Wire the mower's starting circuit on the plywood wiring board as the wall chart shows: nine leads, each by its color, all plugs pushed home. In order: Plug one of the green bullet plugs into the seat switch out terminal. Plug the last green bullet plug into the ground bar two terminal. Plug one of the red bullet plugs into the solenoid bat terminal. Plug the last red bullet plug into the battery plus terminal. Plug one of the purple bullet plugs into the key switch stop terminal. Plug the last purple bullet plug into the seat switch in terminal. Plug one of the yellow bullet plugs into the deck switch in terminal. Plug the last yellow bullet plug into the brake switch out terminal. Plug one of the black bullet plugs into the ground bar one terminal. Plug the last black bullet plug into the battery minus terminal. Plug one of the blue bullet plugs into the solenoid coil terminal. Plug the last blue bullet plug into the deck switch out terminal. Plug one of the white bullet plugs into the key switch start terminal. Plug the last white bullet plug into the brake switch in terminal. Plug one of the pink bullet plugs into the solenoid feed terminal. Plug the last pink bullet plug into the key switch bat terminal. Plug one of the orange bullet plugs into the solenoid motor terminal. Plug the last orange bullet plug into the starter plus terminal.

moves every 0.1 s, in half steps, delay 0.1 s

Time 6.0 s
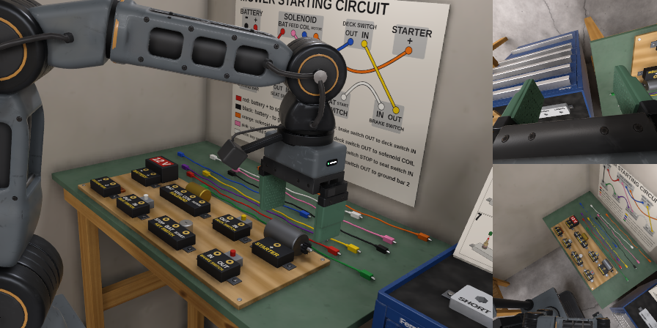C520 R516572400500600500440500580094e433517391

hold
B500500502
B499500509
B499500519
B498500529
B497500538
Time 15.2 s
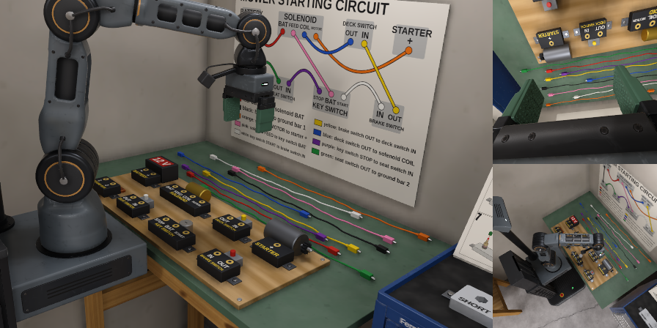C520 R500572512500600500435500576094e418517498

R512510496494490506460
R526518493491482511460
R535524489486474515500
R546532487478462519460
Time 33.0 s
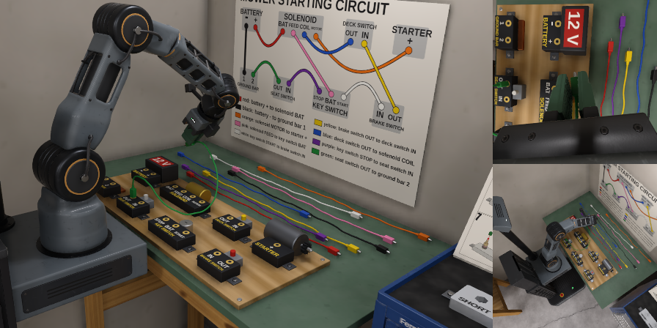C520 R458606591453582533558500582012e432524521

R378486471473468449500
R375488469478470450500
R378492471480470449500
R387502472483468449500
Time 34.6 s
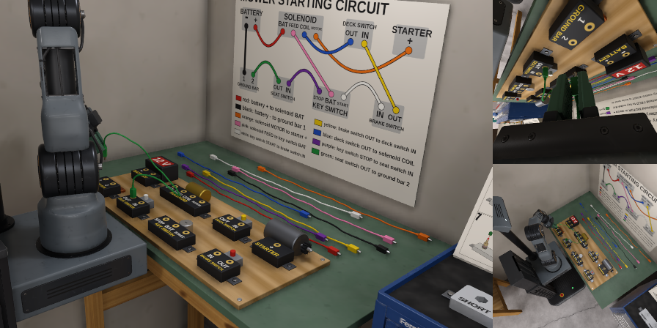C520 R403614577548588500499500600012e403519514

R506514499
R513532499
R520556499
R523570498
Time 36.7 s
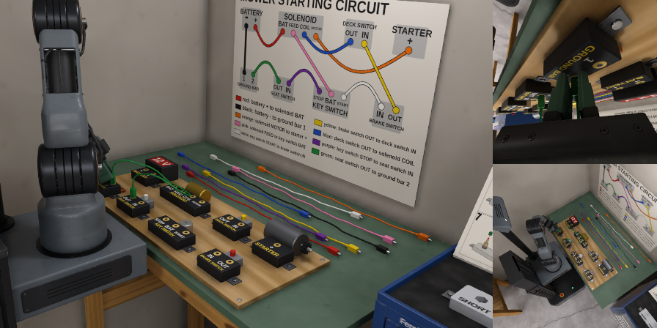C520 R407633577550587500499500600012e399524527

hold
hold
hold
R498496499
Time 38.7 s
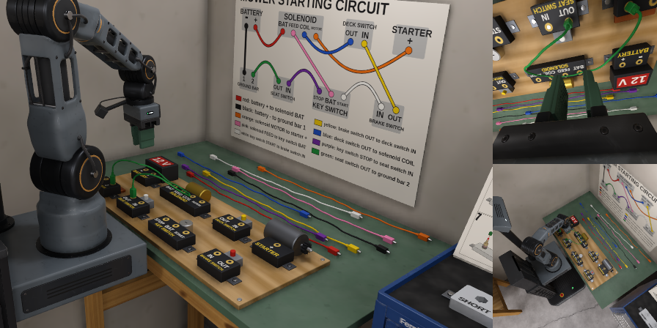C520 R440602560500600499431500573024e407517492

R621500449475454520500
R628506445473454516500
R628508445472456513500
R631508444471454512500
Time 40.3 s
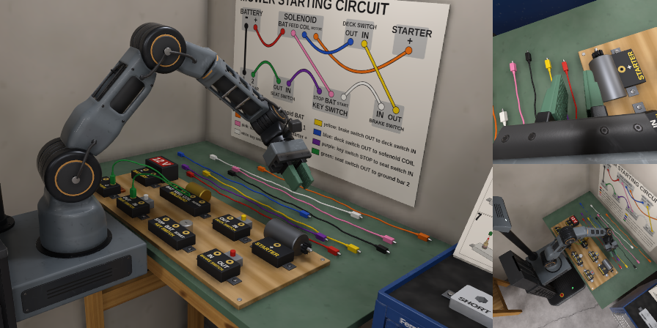C520 R539613520550555433420500440024e455536521

R535590494486474489500
R516586501494486494500
R502564504
R499540502
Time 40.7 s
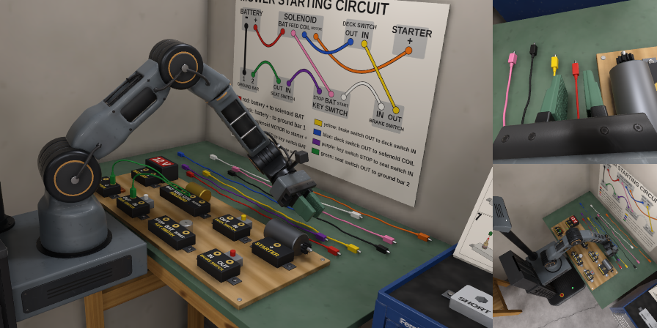C520 R544630519560548436427499431024e463544524

R501518503
R501506503
hold
hold
R505502496
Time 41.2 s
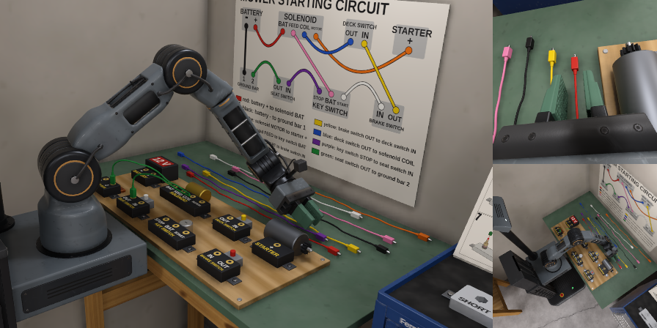C520 R544632519561548437428500431024e463546525

R512508489
R524516477
R532520468
R537524464
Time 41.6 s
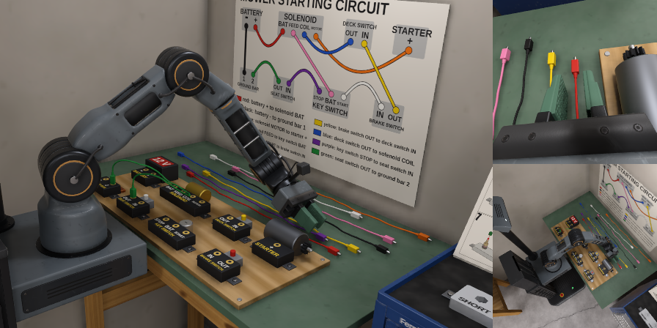C520 R546634517561548437428500431024e465547524

R534526465
R525524476
R516522486503498499500
R506520494
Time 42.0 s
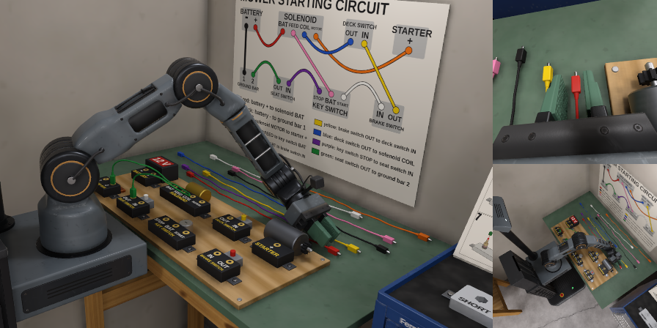C520 R553639510560548436428500431024e471552521

R502518497500500500500
hold
R500504500
R500504500500500500476
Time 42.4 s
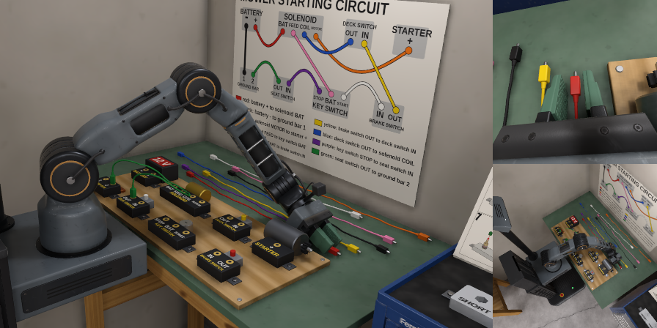C520 R554642509561548437428500431024e472555521

hold
hold
hold
hold
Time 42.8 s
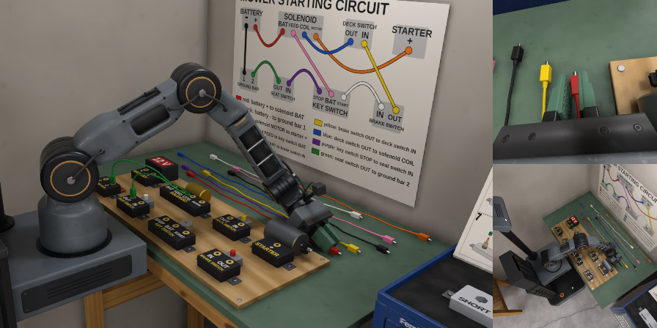C520 R554642510561548437428501430012e472555521

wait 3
R499492497
R499478497
R500450500
R499428502
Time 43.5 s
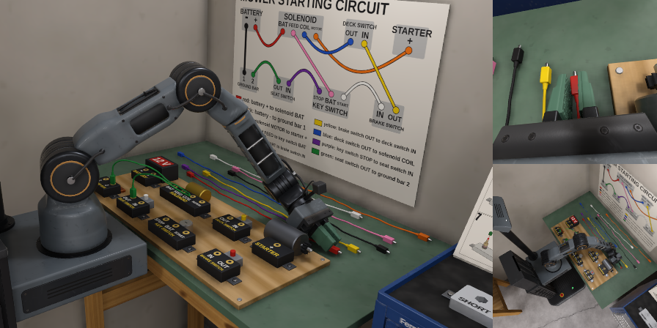C520 R554639509561548437428500431012e470551520

R499400502
R493386503503506502500
R472388513512522510500
R449410524522538517500
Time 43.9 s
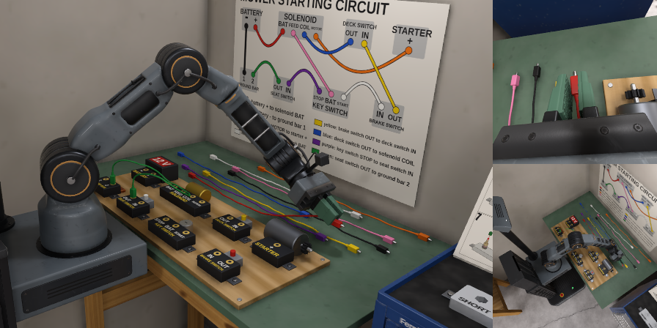C520 R553618510558551436426501433012e461540517

R432442535531548522500
R425470540536552521500
R420486544540554519500
R411488550542554515500
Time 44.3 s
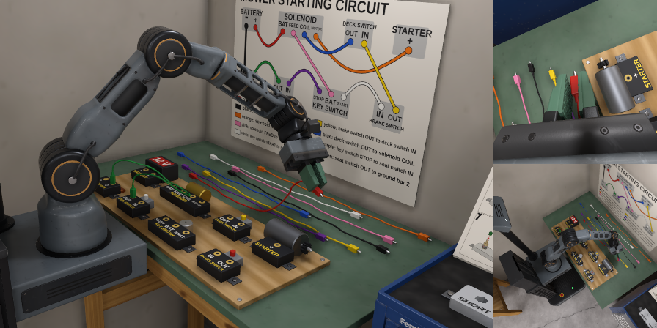C520 R541607516531569435410501457012e456535517

R399490557540554512500
R389492562541552507500
R380494568541550503500
R377492569538548500500
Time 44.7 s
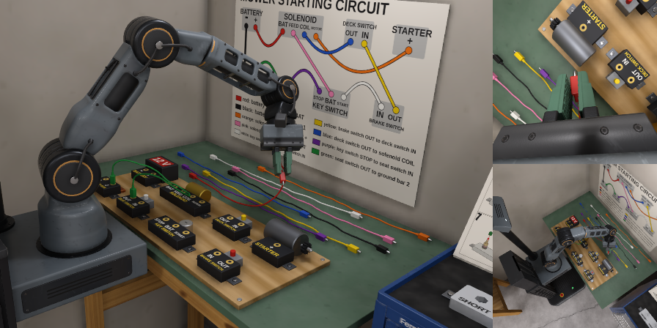C520 R517604530502590456400501499012e444527515

R378494571537548498500
R379494574537548495500
R377494573537546491500
R380494572535546487500
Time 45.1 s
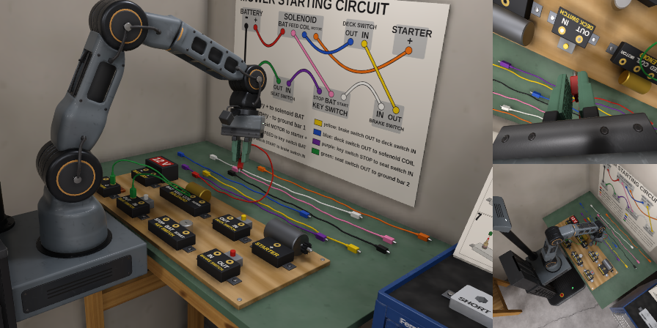C520 R491603545495598482405501532012e427520509

R384500570535550482500
R392506568536552481500
R404512560533552478500
R420516551530550476500
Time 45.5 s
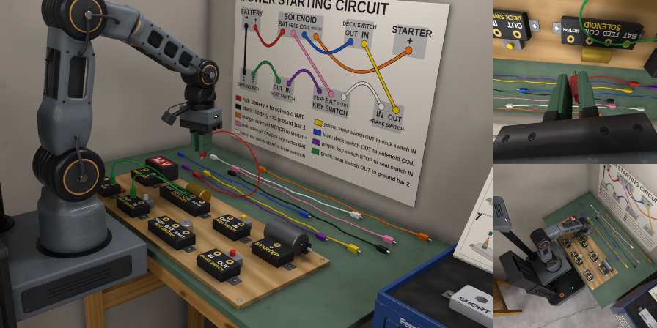C520 R470603558505600504420502560012e414517501

R435518542525544476500
R446518536521536478500
R453518532516532479500
R457518530513530480500
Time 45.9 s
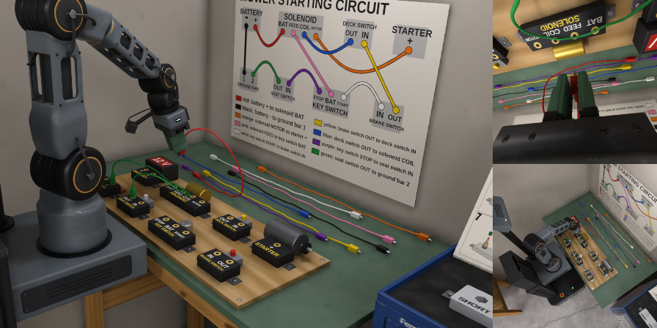C520 R456606567526595517443501582012e408517494

R462520526512528481500
R469522523511524483500
R479524515506516490500
R488522507503508495500
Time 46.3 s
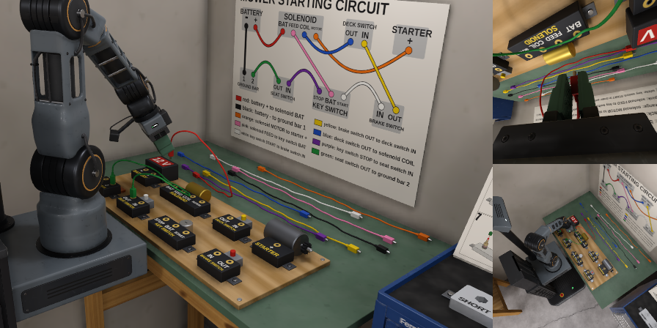C520 R448611573544588517463501593012e410517499

R496514502
hold
hold
hold
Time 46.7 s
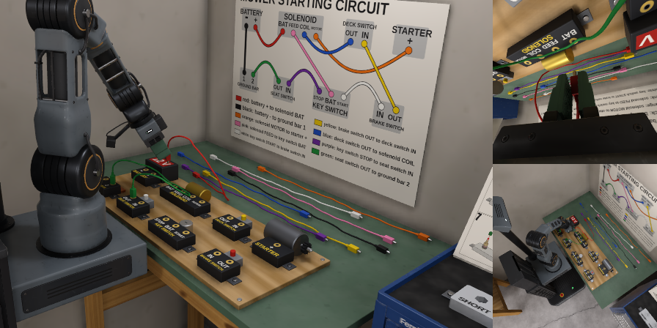C520 R447613573546587517465500594012e410517500

hold
hold
R506508502
R512520503
R522538510
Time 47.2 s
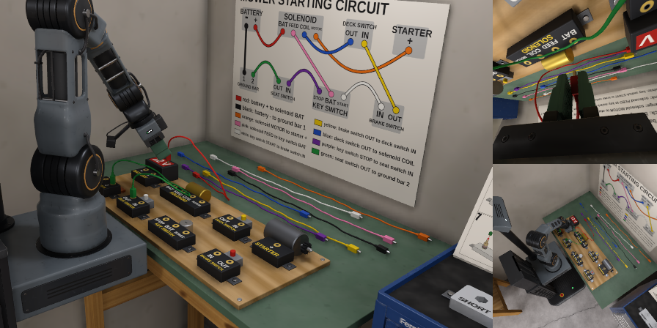C520 R447614573546587517465500593012e410517501

R530552512
R532556513
R526548512
R515538507
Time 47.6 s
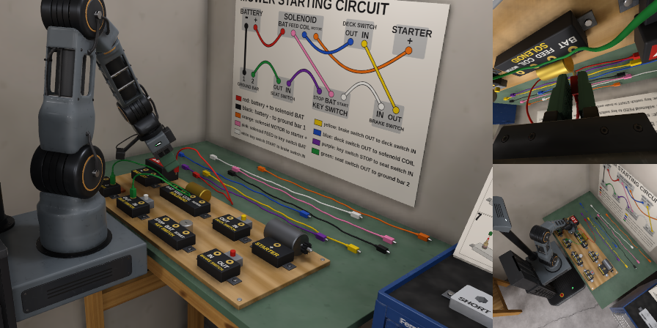C520 R453624576546587517465500594012e414518512

R506532502
R497520491
R492510483
R490502479
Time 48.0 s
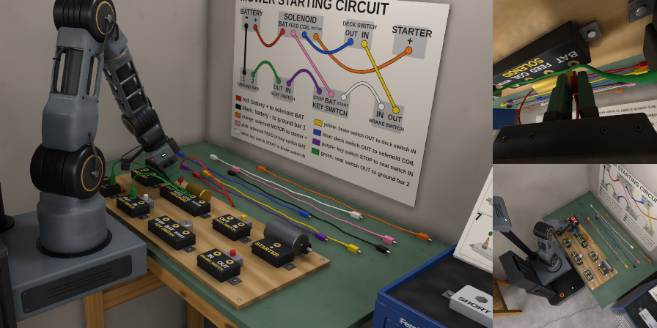C520 R455631576546587517465500594012e416520518

R489500476
R489500476
R487500475
R487500475
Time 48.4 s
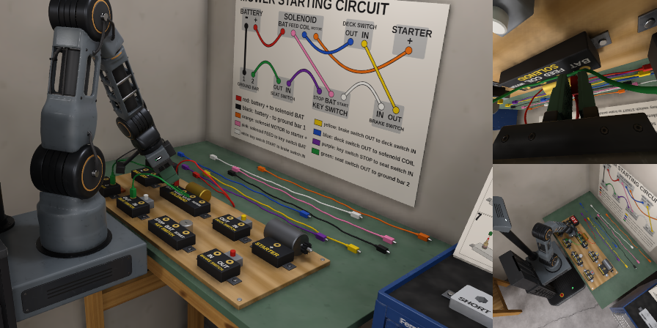C520 R452631570546587517465500594012e415519514

R489500476
R492500483
R495500490
R498500496499500502500
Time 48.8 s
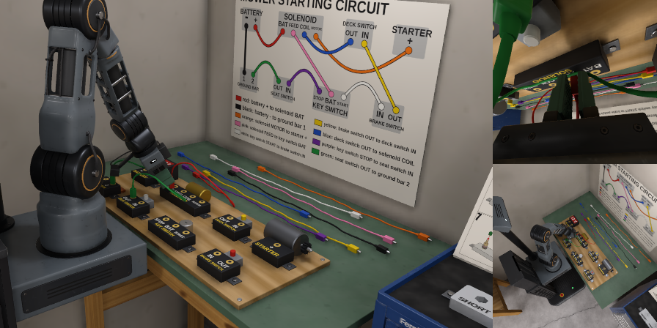C520 R450631566546587517465500593012e414518511

hold
hold
R501500498
R501498498
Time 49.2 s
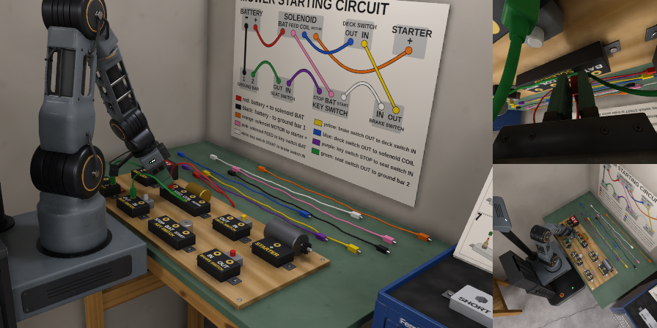C520 R450631566545588517465500593012e414518511

R502490501
R501478503
R498462511
R493450519501500498500
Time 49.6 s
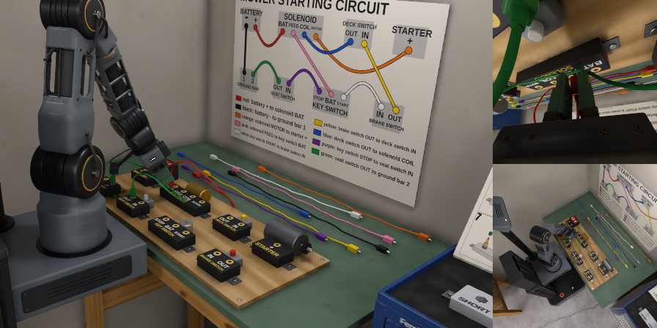C520 R450628566545588517465500594012e412517507

R489442528
R487440532
R488452526
R492470516
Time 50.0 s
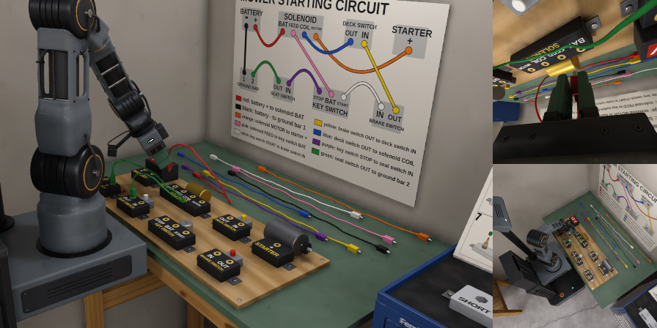C520 R448617571546587517465500594012e411517502

R497486508
hold
hold
R505516503
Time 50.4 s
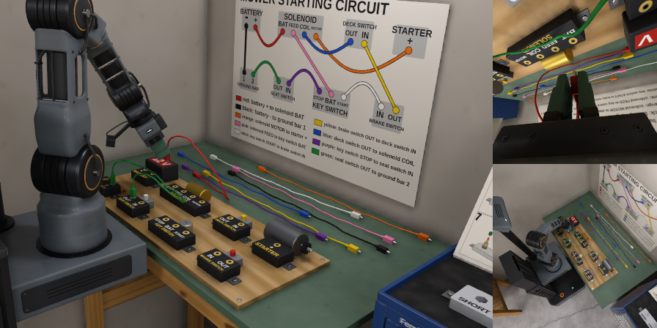C520 R447613573546587517465500594012e410517501

R511536505
R519558507
R523570508
R517562506
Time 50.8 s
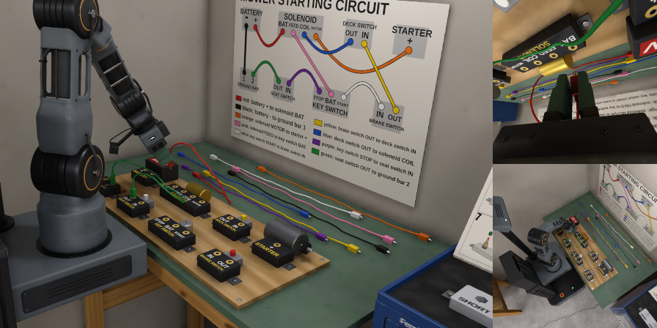C520 R449620574546587517465500594012e412517507

R509546504
R504526500
R503516499
R500512500
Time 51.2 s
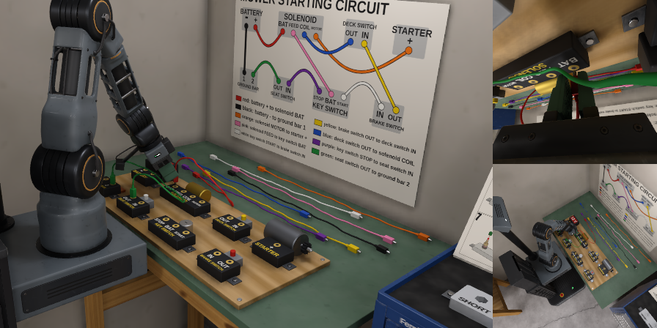C520 R452630576546587517465500594012e415520517

R498512499
R498514499
R500518500
R500520500
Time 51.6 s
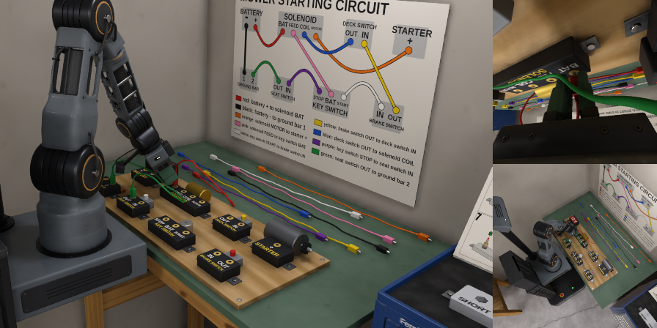C520 R452632575546587518465500594012e416520519

R500522500
hold
hold
R500510500
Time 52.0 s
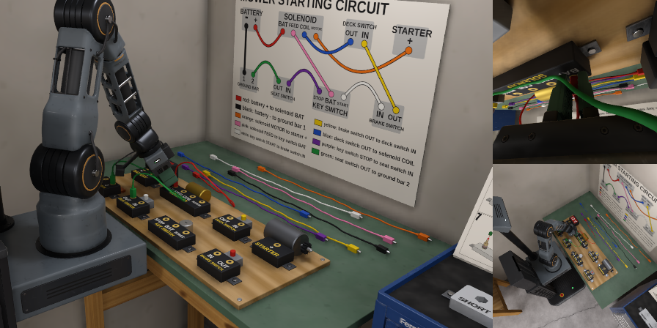C520 R452633575547586518465500594012e416521521

R500508500498500503510
R500506500500500504506
hold
R500506500498500503500
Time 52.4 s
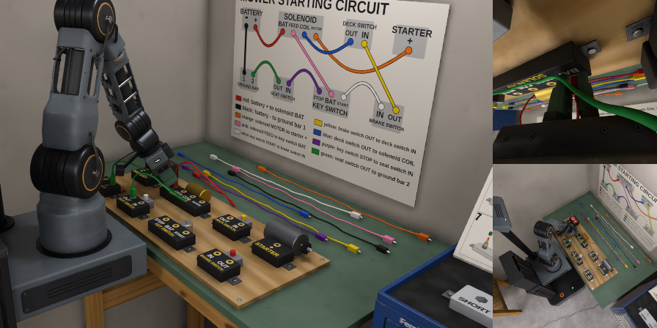C520 R451634575547587518465499594015e416521521

R500500500
R497488498
R492474497
R489454495
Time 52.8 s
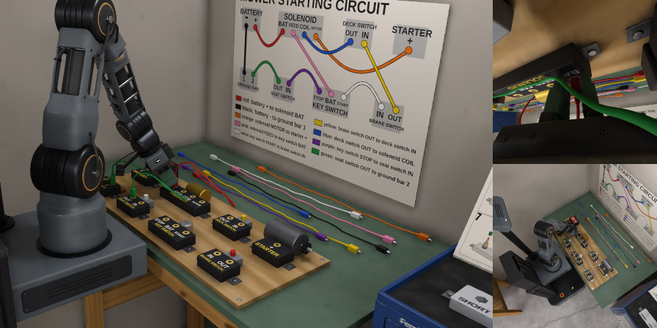C520 R451633575546587517465500594018e415520518

R491434496500502500500
R497416501498508506500
R505408508495514516504
R512422518491526532500
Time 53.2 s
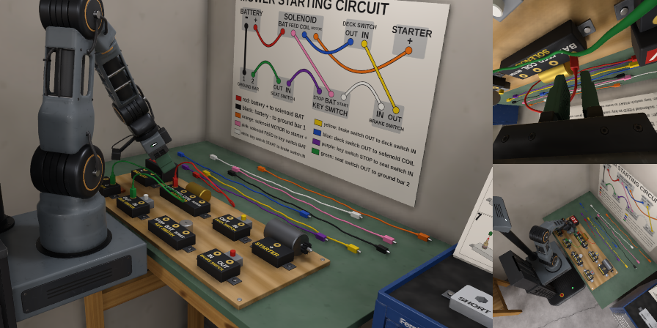C520 R449618575544589515468500595018e412517505

R517438525490538546500
R520456532493544552500
R522466536496546554500
R529478540499544554500
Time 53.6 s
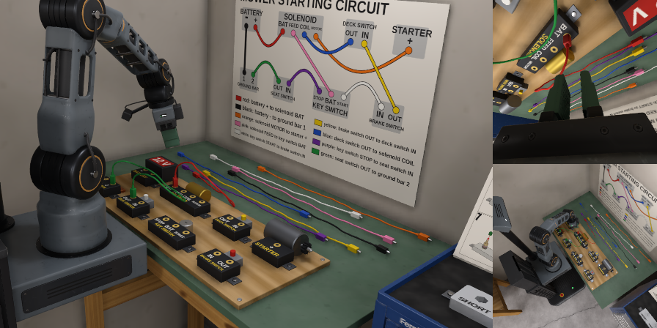C520 R453605580514599502495499600018e417518512

R533490545504544553500
R538502548509544553500
R541508550514546552500
R543512551520546551500
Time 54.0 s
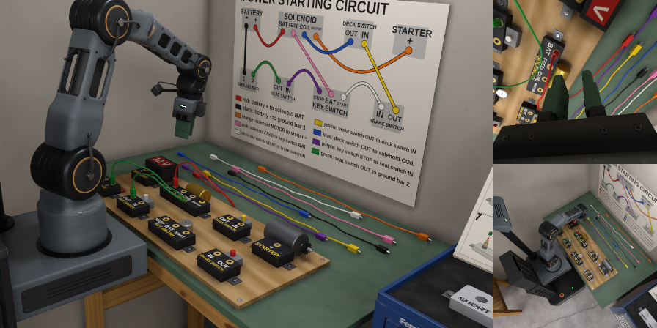C520 R459603589480598505524500597022e426522521

R540514549524544548500
R537516543527544546500
R534520539530546546500
R529524533534546543500
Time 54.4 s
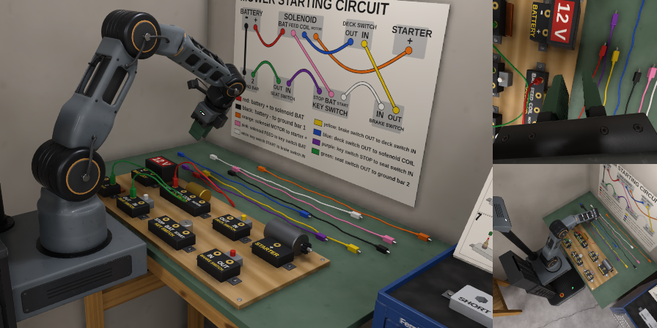C520 R468606600450579535557499582022e441531528

R525534528536544537500
R522560521533538531500
R516586515526530522500
R509596508514518511500
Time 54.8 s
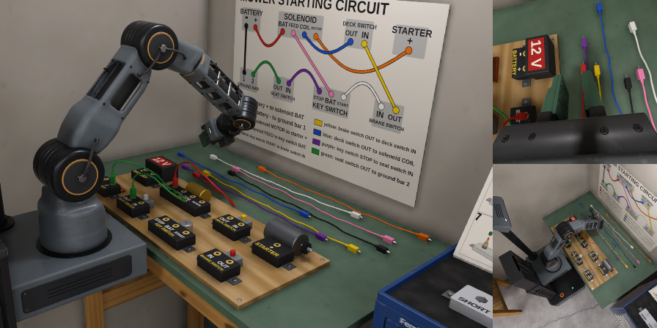C520 R474615606448553567579500562022e451538531

R500586500505506503500
R497564498
R498540499
R498518499
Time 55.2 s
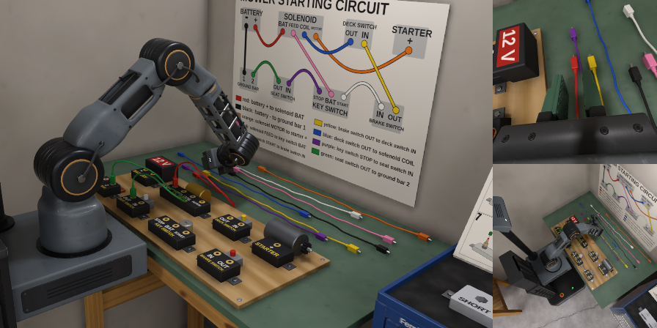C520 R475631607450548572582500558022e456545535

hold
hold
hold
R496504507
R489506514
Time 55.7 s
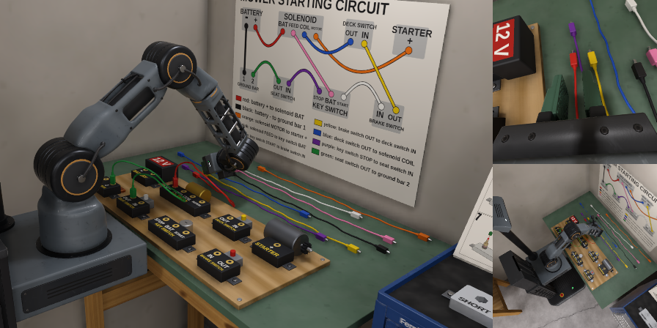C520 R474632607450548572582500558022e456545535

R478510526
R469514537
R465516544500498500500
R465518544
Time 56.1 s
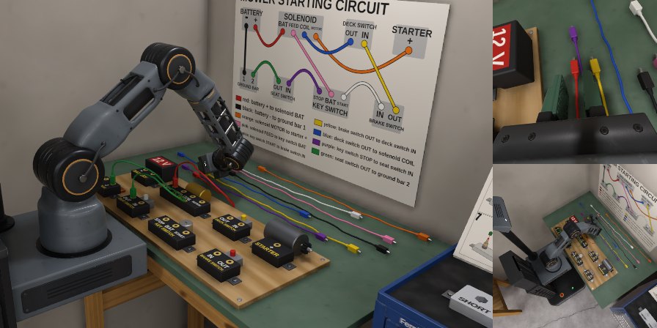C520 R470634612450548572582500558022e455547538

R474520533
R484520521498500499500
R492520509
R496518502
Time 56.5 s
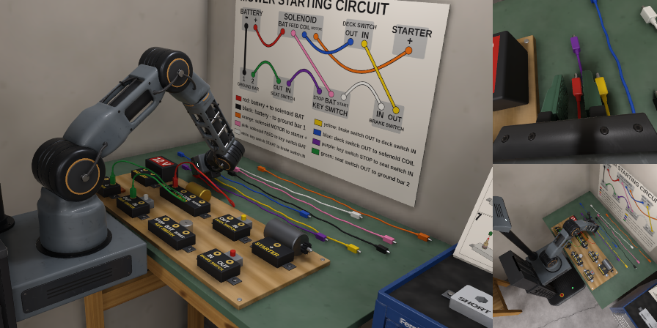C520 R465639619449549571581500558022e453550543

R500510500
hold
hold
R500500500500500500478
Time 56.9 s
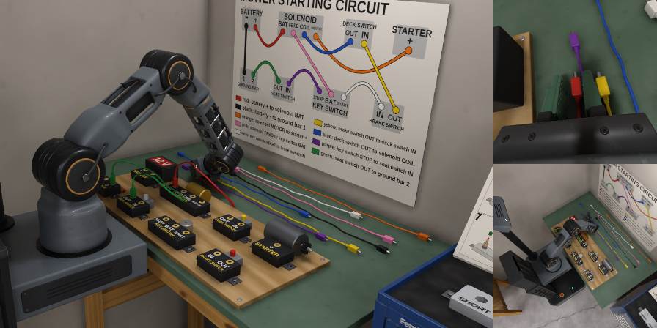C520 R464641620449549571581500558022e454551544

hold
hold
hold
hold
hold
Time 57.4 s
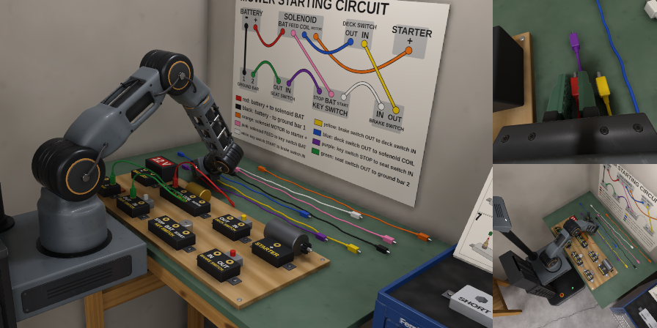C520 R464641620449549571581500558012e454551544

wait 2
R500490500
R500476500
R500452500
R500428500
R500402500
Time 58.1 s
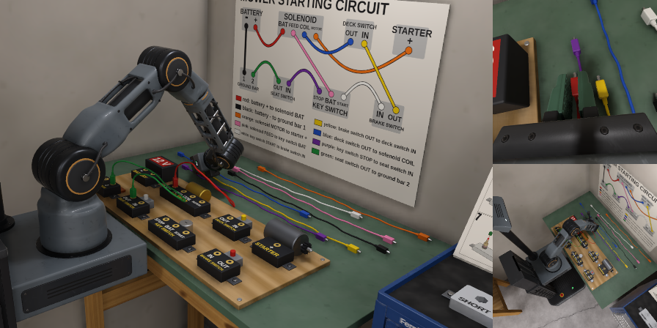C520 R464634620449549571581500558012e451546541

R497386501497496498500
R487396494486482489500
R474416488474466478500
R468446484467458469500
